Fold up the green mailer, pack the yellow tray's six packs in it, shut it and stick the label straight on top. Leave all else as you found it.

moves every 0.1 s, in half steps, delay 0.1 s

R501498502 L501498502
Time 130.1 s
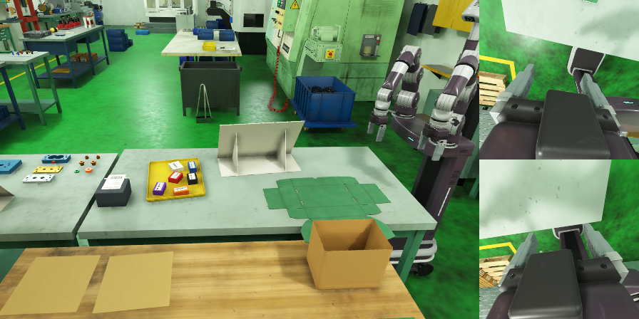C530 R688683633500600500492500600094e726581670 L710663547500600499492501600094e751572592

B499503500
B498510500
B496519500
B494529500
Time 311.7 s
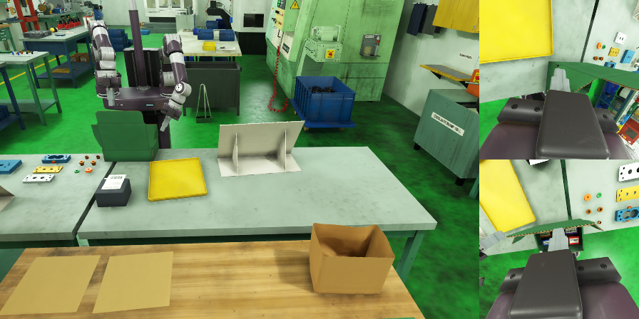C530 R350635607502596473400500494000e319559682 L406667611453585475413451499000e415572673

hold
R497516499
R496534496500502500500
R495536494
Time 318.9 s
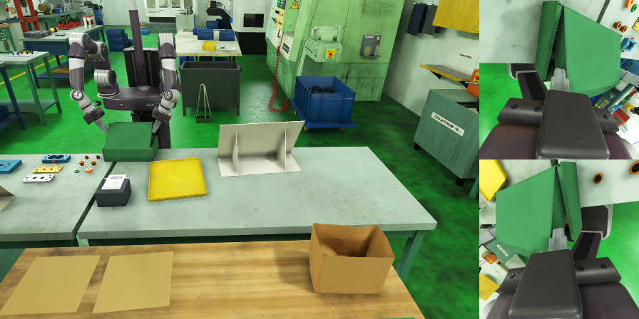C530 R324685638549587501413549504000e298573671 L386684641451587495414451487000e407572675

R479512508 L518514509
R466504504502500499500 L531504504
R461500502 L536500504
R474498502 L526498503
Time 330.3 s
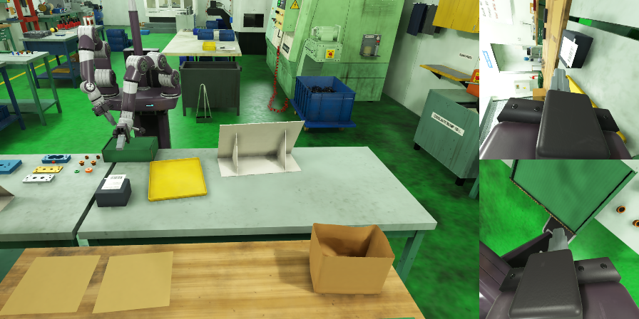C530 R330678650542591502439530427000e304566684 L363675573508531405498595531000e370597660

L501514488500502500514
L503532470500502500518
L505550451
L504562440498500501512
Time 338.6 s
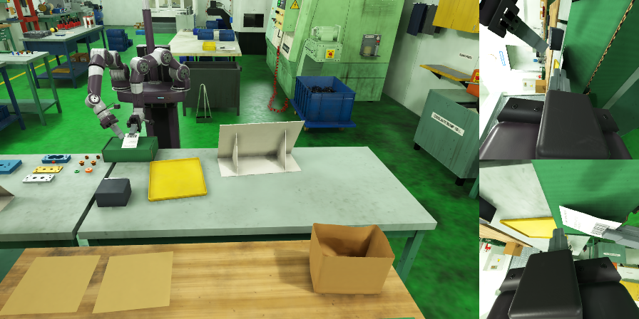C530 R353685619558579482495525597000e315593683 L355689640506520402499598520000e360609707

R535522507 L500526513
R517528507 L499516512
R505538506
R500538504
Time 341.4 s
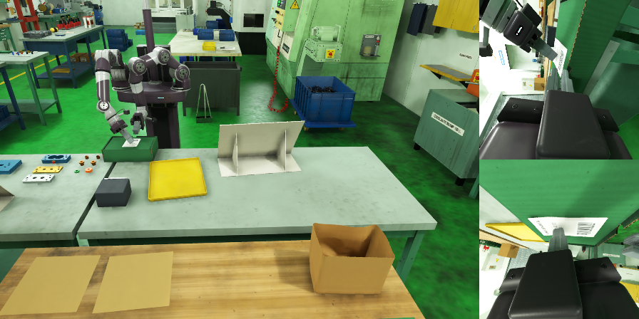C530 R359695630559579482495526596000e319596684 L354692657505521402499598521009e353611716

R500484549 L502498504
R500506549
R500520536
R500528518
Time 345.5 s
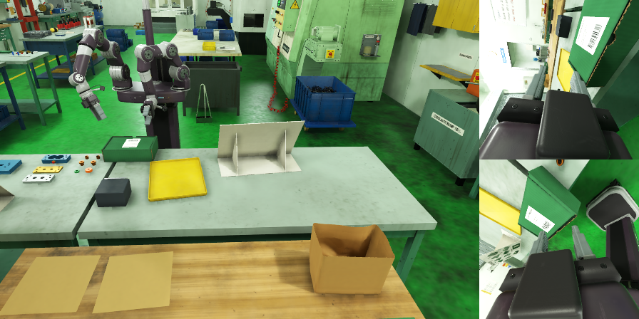C530 R318669645543590489433540563050e303571703 L372674659506521402499598521050e366593715

hold
hold
hold
hold
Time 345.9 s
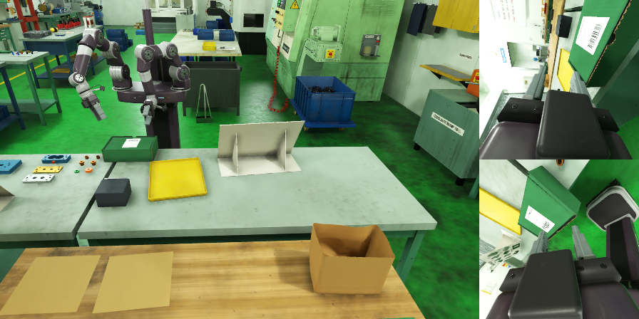C530 R318669645543590489433540563050e303571703 L372674659506521402499598521050e366593715

done
